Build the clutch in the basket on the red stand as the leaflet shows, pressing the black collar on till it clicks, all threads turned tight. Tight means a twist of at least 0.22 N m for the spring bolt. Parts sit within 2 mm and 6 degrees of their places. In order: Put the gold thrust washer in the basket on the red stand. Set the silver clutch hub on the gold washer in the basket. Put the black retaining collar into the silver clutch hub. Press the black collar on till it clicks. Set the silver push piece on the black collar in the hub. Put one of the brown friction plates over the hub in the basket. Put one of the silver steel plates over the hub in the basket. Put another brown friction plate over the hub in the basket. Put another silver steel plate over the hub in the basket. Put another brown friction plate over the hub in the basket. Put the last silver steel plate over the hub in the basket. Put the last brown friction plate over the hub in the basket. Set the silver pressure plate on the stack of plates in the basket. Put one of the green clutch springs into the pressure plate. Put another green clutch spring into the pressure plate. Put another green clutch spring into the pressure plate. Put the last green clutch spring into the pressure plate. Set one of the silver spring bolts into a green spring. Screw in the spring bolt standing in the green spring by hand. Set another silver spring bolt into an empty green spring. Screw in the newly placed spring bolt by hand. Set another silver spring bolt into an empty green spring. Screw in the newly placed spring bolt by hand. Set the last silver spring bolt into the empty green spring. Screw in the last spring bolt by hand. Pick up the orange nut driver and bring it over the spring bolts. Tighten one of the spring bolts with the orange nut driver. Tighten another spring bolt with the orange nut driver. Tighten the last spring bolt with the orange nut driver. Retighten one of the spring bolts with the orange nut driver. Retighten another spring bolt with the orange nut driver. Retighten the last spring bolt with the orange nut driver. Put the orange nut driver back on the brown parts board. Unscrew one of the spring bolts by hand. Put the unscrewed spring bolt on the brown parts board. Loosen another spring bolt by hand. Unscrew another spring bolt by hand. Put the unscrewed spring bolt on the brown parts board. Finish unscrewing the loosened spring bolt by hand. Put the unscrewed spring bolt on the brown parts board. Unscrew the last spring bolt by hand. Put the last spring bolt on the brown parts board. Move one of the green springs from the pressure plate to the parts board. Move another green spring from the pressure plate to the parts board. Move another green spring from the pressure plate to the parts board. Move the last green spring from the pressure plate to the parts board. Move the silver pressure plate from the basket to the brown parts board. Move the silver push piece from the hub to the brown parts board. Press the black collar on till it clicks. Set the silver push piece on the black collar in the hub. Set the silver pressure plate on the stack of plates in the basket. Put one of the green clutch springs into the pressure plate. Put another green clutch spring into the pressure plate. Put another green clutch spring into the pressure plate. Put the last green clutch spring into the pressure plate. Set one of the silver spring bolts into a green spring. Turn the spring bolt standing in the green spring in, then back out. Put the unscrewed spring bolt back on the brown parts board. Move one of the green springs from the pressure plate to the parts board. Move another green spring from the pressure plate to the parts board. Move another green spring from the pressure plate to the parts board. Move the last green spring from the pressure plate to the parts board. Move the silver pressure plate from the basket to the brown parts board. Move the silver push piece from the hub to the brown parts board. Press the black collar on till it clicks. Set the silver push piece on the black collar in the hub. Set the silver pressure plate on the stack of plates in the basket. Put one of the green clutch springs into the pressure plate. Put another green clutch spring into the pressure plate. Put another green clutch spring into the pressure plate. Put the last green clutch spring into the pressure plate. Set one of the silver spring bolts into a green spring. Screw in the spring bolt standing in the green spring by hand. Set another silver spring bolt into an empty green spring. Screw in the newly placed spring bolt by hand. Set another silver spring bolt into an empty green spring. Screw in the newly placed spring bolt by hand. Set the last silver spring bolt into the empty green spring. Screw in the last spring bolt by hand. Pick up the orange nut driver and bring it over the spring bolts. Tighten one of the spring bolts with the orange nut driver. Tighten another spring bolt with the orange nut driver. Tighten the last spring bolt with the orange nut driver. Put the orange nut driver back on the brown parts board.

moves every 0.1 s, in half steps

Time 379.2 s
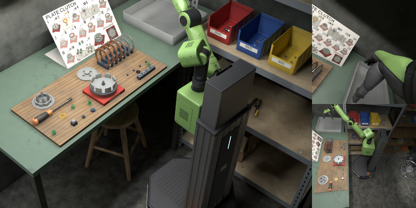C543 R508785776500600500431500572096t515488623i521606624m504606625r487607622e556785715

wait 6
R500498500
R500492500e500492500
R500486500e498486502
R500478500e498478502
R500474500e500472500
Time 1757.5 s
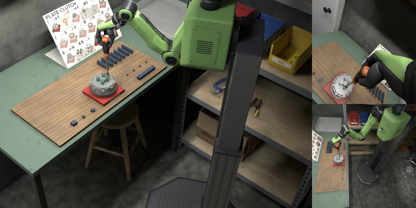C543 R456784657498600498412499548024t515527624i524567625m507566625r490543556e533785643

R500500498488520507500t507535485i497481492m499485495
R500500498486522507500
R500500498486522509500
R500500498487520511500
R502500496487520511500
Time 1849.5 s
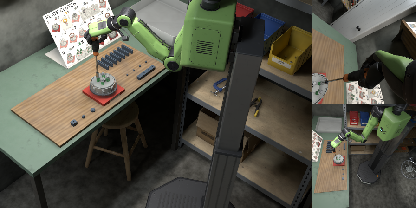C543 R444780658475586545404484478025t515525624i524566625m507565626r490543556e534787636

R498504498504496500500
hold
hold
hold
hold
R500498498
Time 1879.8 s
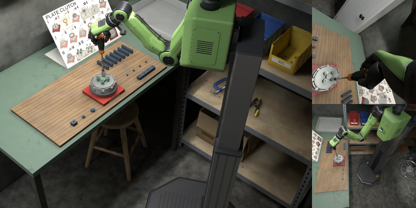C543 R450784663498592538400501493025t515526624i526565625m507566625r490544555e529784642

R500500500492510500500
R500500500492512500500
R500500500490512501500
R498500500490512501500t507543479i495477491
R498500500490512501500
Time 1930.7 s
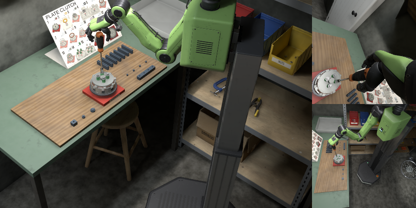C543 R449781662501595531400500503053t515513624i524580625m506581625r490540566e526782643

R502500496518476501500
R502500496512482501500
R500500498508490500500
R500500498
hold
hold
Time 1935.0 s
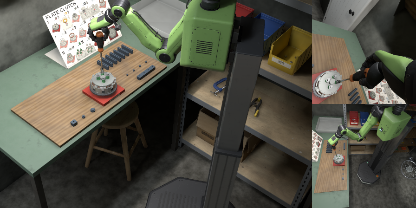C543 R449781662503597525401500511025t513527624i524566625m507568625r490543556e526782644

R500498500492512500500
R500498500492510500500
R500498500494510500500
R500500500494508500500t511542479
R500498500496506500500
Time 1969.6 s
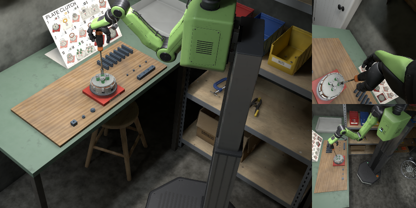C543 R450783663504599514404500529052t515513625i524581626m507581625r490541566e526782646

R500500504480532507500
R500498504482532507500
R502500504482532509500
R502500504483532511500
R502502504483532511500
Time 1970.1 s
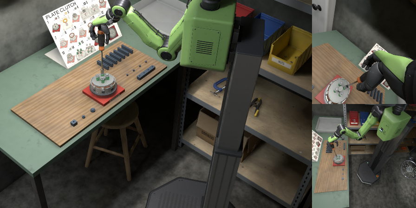C543 R450782664497600497417499555052t515513625i524581626m507581625r490541566e527782648

R504502504483532513500r500499500
R504504502483532513500
R504506502483530515500
R502508500483528515500
R502510498485524513500
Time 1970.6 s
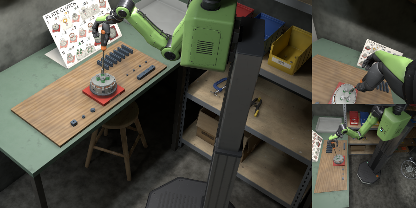C543 R450781664481597486435499576052t515513625i524581626m507581625r490540566e531783650

R502512498488518509500
R500514496490512507500
hold
hold
Rr500501501
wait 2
R498512494t500494499i500505499m500505500
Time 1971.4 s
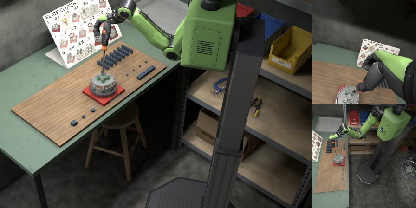C543 R451781665476596484440498580052t515513625i524581626m507581625r490541567e534783650

R498508494m500506500
R496502492498500496500t500495500i500505500r501500500
R496498494
R494494498
R492492502500500498500r500499499
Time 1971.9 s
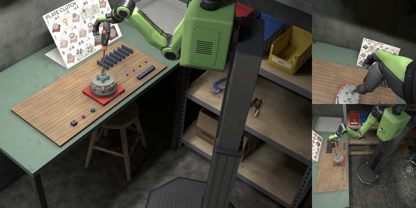C543 R450780665478596483440500580065t515507625i524587625m507587625r491541567e532783650

R490492507502500496500
R491494511
R492496508
hold
hold
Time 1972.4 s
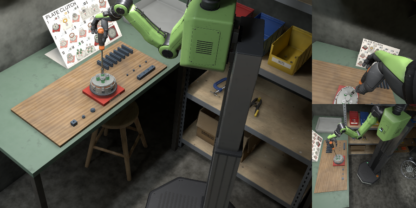C543 R448779666479596483440501580065t515507625i524587626m507587625r490540566e529781651

hold
hold
hold
R494500508502500498500
R489500519504500496500
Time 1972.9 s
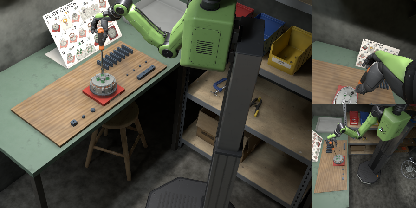C543 R448779668480597484440501580065t515507625i524587626m507587625r490540566e529781652

R489502527506500496500
R496508530508500494500
R510514528508500494500
R517518521506500494500
R517522511504500496500
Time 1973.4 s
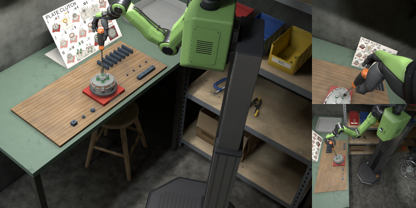C543 R449782674485598489440500580065t515507625i524587626m507587625r490540566e530780655

R510522505
R504514502
hold
hold
R500500500
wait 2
Rt500504500i500495500m500495500
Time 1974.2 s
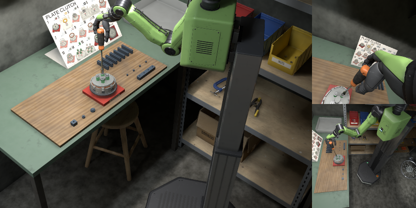C543 R450784675486598490440500580064t515507625i524587626m507586625r490540566e532780656

hold
Rt500504500m500495500
Rt500504500i500495500m500495500
Ri500495500m500495500
Rt500504500i500495500m500495500
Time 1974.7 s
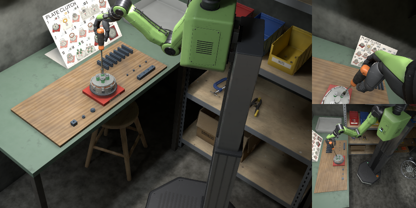C543 R450784675486598490440500580050t515513625i524578626m507578625r490540566e532780656

Rt500504500i500495500m500495500
Rt500504500i500495500m500495500
Rt500504500i500494500m500495500
Rt500505500i500494500m500495500
Rt500505500i500494500m500495500
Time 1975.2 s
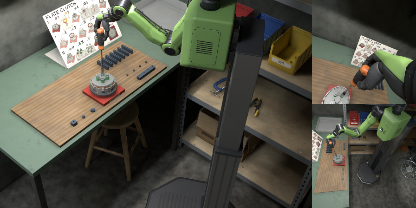C543 R450784675486598490440500580035t515520625i524570626m506570625r490540566e532780656

Rt500505500i500494500m500495500
Rt500505500i500494500m500495500
Rt500505500i500494500m500495500
Rt500501499i500499499m500495500
Rm500495500
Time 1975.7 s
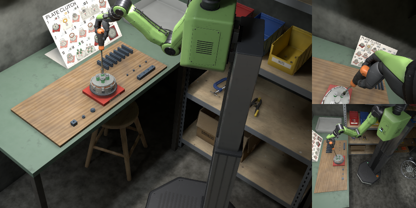C543 R450784674486598490440500580026t515522625i524566626m506562625r490540566e532780656

Ri499500499m500495500
Rt500501500m500495500
Rt500508499i499497500m500498499
Rt501516497i499494499m499496497r500500498
Rt501521495i499492498m499493496r500500497
Ri499491497
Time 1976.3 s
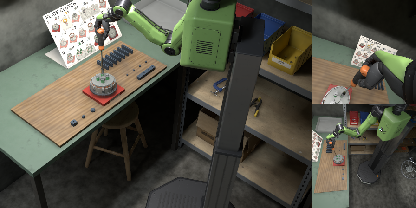C543 R450784675486598490440500580023t515525624i523565625m506561625r491540563e532780656

Rt501519495i499490497m500490496r500500497
Rr500500497
hold
Rm499491496r500500497
hold
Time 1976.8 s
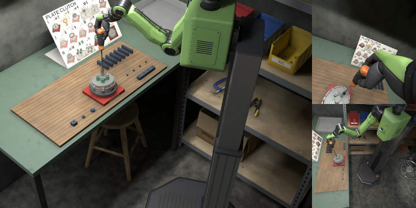C543 R450784674486598489440500580023t515524624i524564625m506560625r491540559e532780656

hold
R500498494r499501498
R499496486498500502500
R501496480496500504500
R501496478496500506500r500502499
R503496476496500506500
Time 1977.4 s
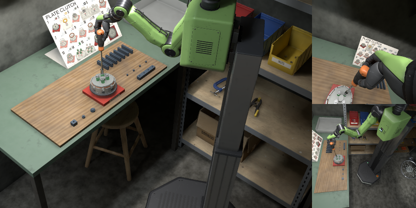C543 R450784671483598487440500580023t515524624i524564625m506560625r490541557e532781654

R503496476494500506500
R503498476494500506500
R501498476494500506500
R501498478494500506500
R499498480494500504500t503521495m500493498
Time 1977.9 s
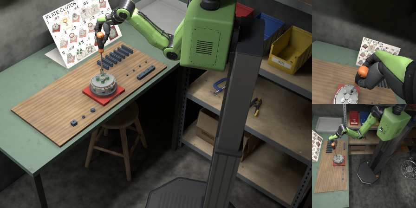C543 R450783666477596484440500580022t514524624i524563625m506559624r490543556e534783651

R499500486
hold
hold
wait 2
Rt504532489i498486496m500488495
Rt506545479i497479492m499481491
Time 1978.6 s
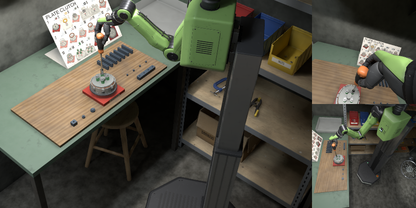C543 R450783665477596483440500580022t514524625i524563625m507560625r490543556e534784650

R498500496500496498500t507545478i497479491m499480490
R498500496502494496500t507547477i496477490m498478489
R498500494504490494500
R498500494504488492500
R498500494504488492500
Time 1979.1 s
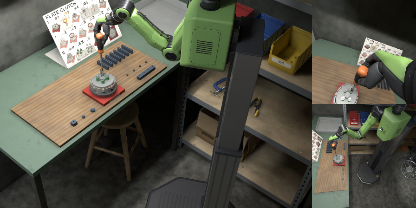C543 R450783665482597485435500576021t516525625i524563625m506559625r490543556e533783650

R498500496504488492500
R498500496506488494500
R498500494506488494500
R498500494504488494500
R498500494504488492500
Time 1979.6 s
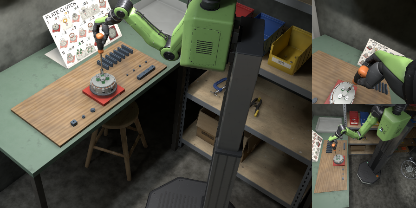C543 R450783665489599489428500570021t517525625i524563625m506558625r490543556e531782649

R498500494506486492500
R500500496506486494500
R500500496506486494500
R500500496506486494500
R500500496506486494500t501547476i496476490m499481489
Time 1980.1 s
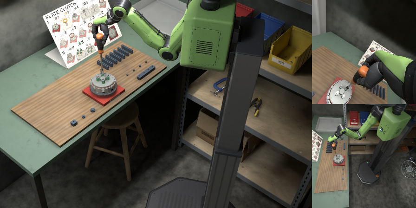C543 R450783664494600494421499561021t519525625i524563625m506557625r490543556e529782649

R500500496506488494500
R500500496506488494500
R500502496506486494500
R500502496506486494500
R500502496506486492500t498546477i496474490m500482490
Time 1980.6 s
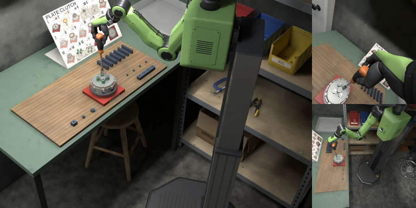C543 R450783664498600499415499553020t521525625i523564625m505556625r490543556e528782648

R500502496506486492500
R500502496506486494500
R498500496506486496500t495546477m499483490
R498500494506486496500
R498500494506486496500t492545477i501474489
